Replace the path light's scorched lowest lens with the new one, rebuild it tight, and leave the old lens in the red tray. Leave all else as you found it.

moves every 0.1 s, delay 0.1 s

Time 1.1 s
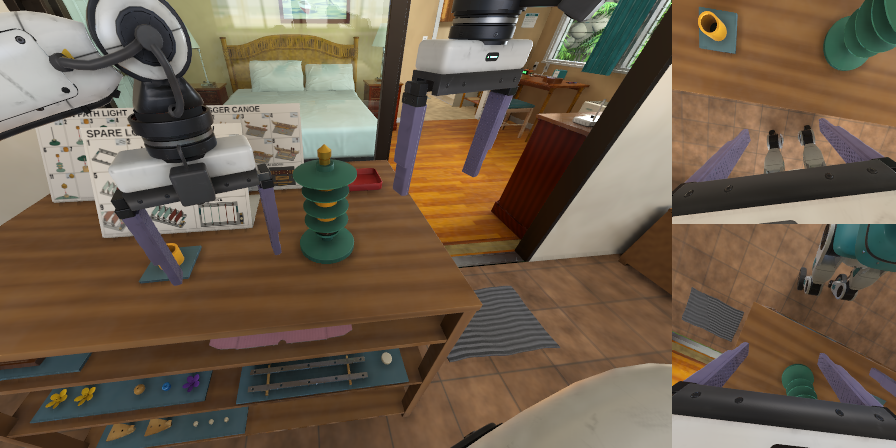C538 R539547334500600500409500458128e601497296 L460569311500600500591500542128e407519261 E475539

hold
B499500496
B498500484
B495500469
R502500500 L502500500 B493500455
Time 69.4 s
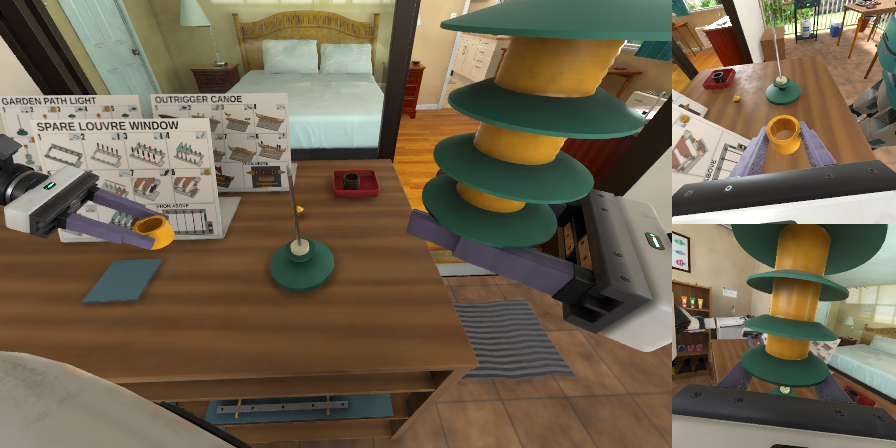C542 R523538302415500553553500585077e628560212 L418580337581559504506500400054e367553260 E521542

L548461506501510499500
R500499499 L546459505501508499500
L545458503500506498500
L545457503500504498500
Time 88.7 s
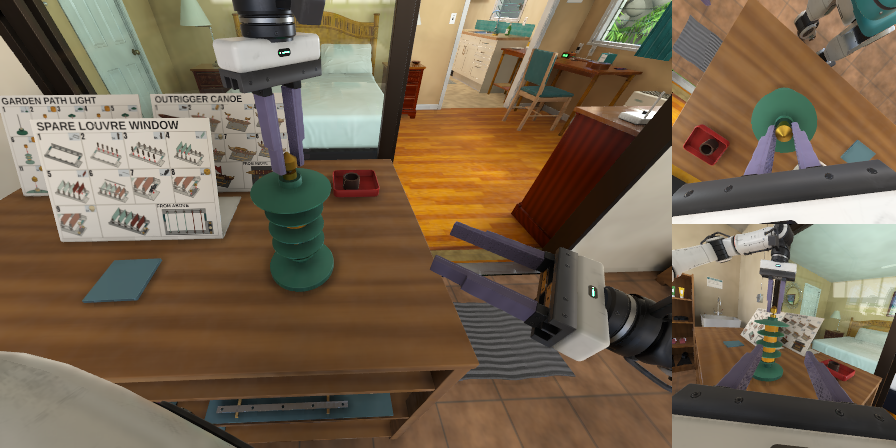C542 R540567313420500560560500580077e631541212 L480551342500600500419500441029e416494304 E521542

L500500500500559500500
L500500500500559500500
L500500500500559500500
L500500500500559500500e500508505
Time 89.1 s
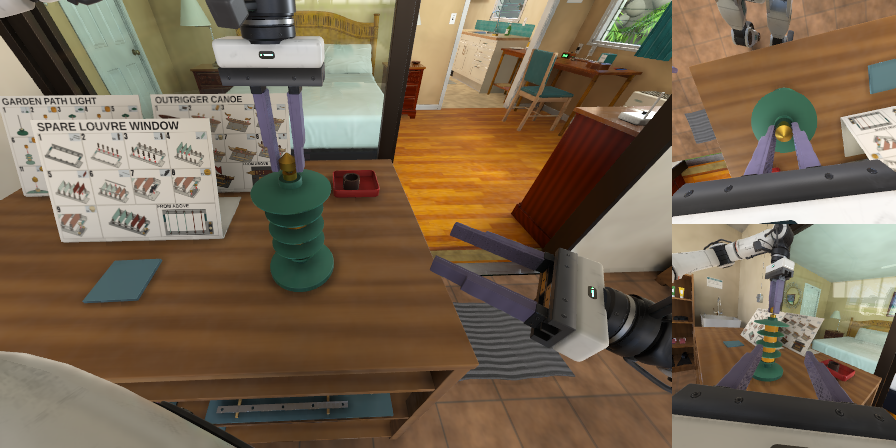C542 R540567313420500560560500580077e631541212 L479552342500600500403500526029e415499307 E521542

L500500500500559500500
L500500500500559500500
L501500500500560500500e501507504
L501500500500559500500
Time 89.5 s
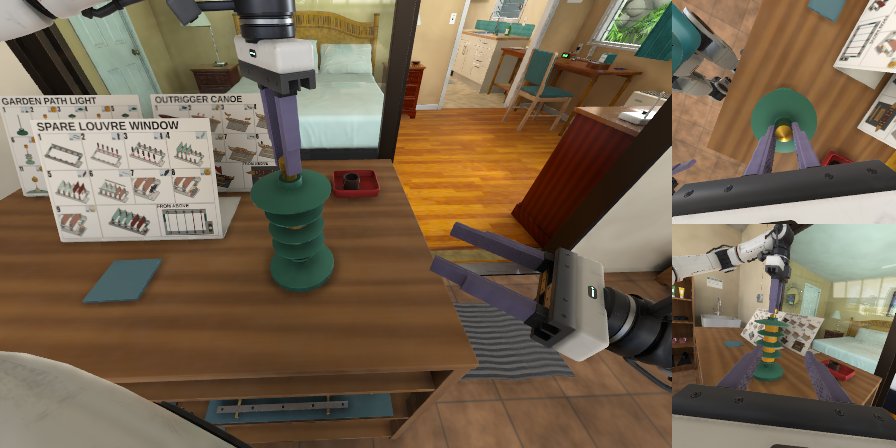C542 R540567313420500560560500580077e631541212 L479552342500600500459500591029e415502309 E521542

L501500500500559500500
L501500499500559500500
L501500499500559500500e500506503
L501500499500560500500
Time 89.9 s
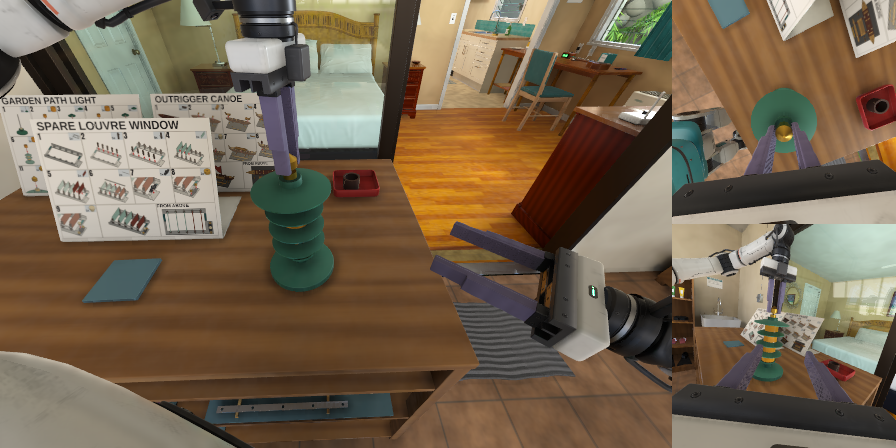C542 R540567313420500560560500580077e631541212 L479552342500600500545500589029e415506311 E521542

L501500499500560500500
L501500499500559500500e500499500
L501500499500559500500
L500500499500559500500e499502501
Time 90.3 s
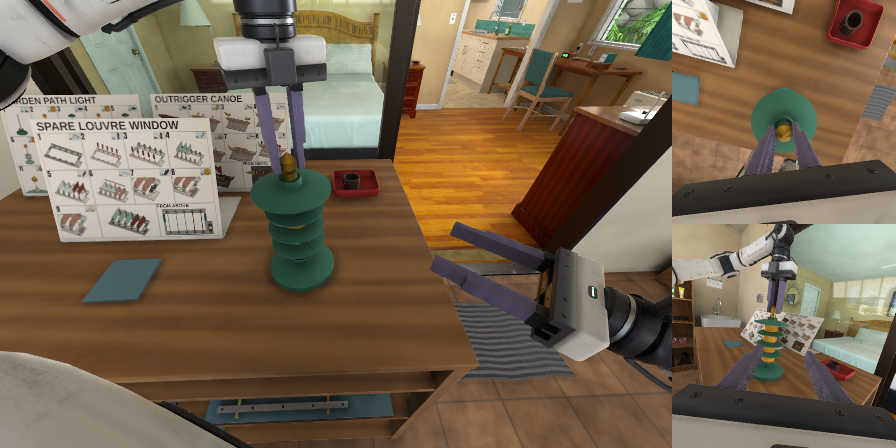C542 R540567313420500560560500580077e631541212 L479552342500600500598500521029e415507312 E521542

L500500499500559500500e499498498
L500500499500559500500e499497498
L500500499500556500513
L500500499500535500500
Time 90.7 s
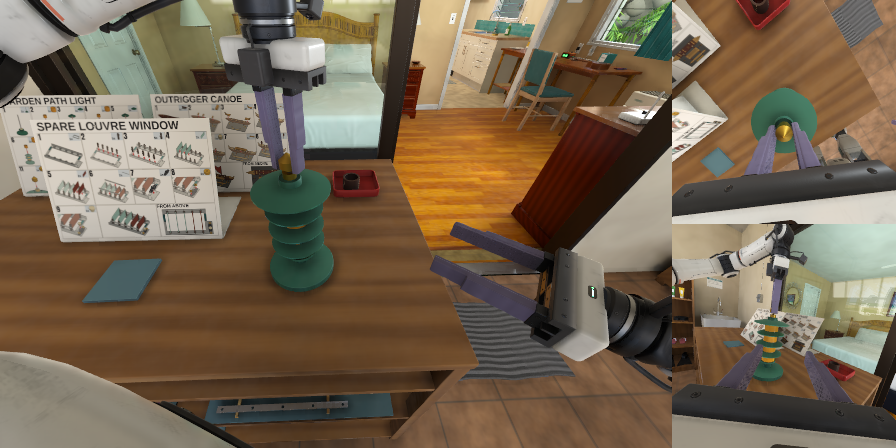C542 R540567313420500560560500580077e631541212 L480552342500600500579500439029e415507312 E521542

L500500499500512500500
hold
hold
hold
